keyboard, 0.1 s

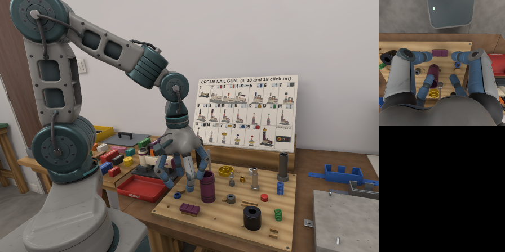R -48 333 539, 0 100 0, -32 -1 95, 66, tips 0 -43 157, 42 0 158, 0 42 157, -42 0 157. Base. Camera 446, -3 31 95, 99 11 0

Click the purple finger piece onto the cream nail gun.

> d1 f8 s1 x1
